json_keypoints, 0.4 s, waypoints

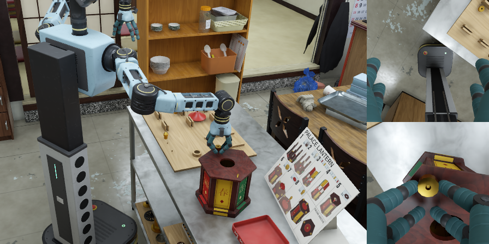R 146 -660 211, 0 0 -100, 57 -82 0, 21, tips 19 -18 131, 19 19 131, -19 10 128, -19 -11 128. L 441 92 442, 0 0 -100, 0 -100 0, 112, tips 19 66 131, 19 -66 131, -19 -66 131, -19 66 131. Base. Camera -1047 -1258 1126, 72 47 -52, 57 -82 5
{"right": {"points": [145.9, -659.8, 330.6, 134.7, -643.5, 210.5, 157.7, -677.0, 210.7], "thumb": [18.8, -17.7, 130.6], "index": [18.6, 19.1, 130.7], "middle": [-18.6, 10.3, 128.0], "ring": [-18.6, -11.4, 127.9]}, "left": {"points": [440.9, 91.7, 561.9, 440.7, 26.0, 441.8, 440.6, 157.7, 442.0], "thumb": [18.6, 66.1, 131.0], "index": [18.6, -66.1, 131.1], "middle": [-18.6, -66.1, 131.0], "ring": [-18.6, 66.1, 131.0]}, "base": [0.0, 0.0, 0.000]}

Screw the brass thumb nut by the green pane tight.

{"right": {"points": [144.3, -645.5, 330.6, 146.2, -633.6, 210.6, 141.6, -658.2, 210.6], "thumb": [18.8, -5.3, 126.0], "index": [18.6, -0.2, 123.1], "middle": [-18.6, -0.2, 124.2], "ring": [-18.6, -0.3, 123.9]}, "left": {"points": [440.8, 91.9, 561.9, 440.7, 26.3, 441.8, 440.6, 158.0, 442.0]}, "base": [-0.1, 0.0, 0.000]}
